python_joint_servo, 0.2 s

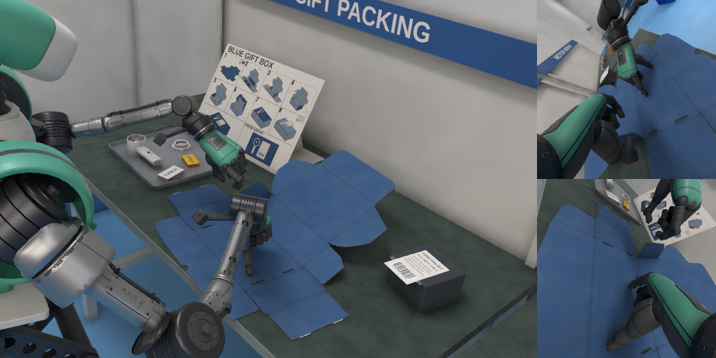R joints 45 28 -50 95 49 -62 -15, 524 -25 14, 12 -5 -99, 50 86 2, 70, tips 15 -12 123, 15 101 125, 6 43 74, -10 40 66, -21 39 59. L joints 44 40 -33 96 75 -67 -56, 559 141 99, 32 -5 -95, -18 98 -11, 23, tips 16 -21 106, 17 -73 107, 6 -44 74, -10 -40 66, -22 -39 60. Torso joints 250. Base. Camera -34 -926 817, 48 73 -49, 85 -52 6
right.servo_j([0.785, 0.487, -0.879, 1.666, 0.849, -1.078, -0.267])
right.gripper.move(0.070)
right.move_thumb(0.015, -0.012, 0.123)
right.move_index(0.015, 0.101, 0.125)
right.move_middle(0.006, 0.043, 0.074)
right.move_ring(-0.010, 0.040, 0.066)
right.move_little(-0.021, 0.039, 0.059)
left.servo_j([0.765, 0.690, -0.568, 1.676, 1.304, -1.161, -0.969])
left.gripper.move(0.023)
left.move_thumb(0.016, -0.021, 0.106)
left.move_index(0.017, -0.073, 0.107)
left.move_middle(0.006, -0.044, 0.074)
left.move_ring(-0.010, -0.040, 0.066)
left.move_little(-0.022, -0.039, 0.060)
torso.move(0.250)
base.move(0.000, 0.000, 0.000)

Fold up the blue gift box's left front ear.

right.servo_j([0.777, 0.483, -0.886, 1.641, 0.841, -1.068, -0.270])
right.gripper.move(0.054)
right.move_thumb(0.019, -0.002, 0.126)
right.move_index(0.015, 0.091, 0.127)
right.move_little(-0.021, 0.039, 0.060)
left.servo_j([0.642, 0.806, -0.499, 1.810, 1.392, -1.180, -0.915])
left.move_index(0.016, -0.073, 0.107)
left.move_ring(-0.010, -0.040, 0.065)
left.move_little(-0.021, -0.039, 0.060)
